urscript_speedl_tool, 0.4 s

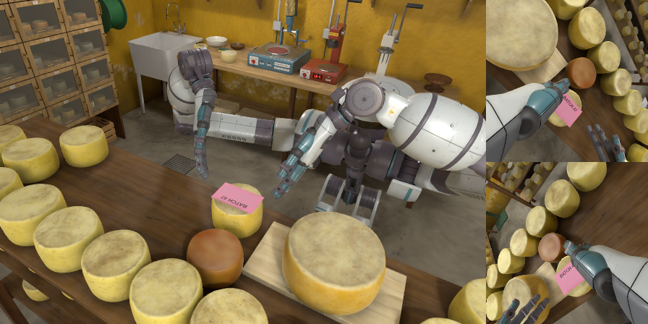R -6 458 738, 82 31 -47, -51 78 -38, 35, tips 73 128 92, 38 177 119, 6 189 126. L 82 443 692, -87 25 42, -2 -87 49, 35, tips 72 -128 92, 38 -177 119, 6 -190 126. Camera 694, 2 58 81, 100 -4 0

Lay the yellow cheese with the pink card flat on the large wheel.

speedl(in_tool([-0.006, 0.007, -0.001, 0.00, 0.00, 0.00]), a=5) # right
rq_move(179) # right
set_thumb([0.000, 0.000, 0.000]) # right
set_index([0.000, 0.000, 0.000]) # right
set_middle([0.000, 0.000, 0.000]) # right
speedl(in_tool([-0.007, -0.005, 0.012, 0.00, -0.01, -0.02]), a=5) # left
rq_move(180) # left
set_thumb([0.000, 0.000, 0.000]) # left
set_index([0.000, 0.000, 0.000]) # left
set_middle([0.000, 0.000, 0.000]) # left
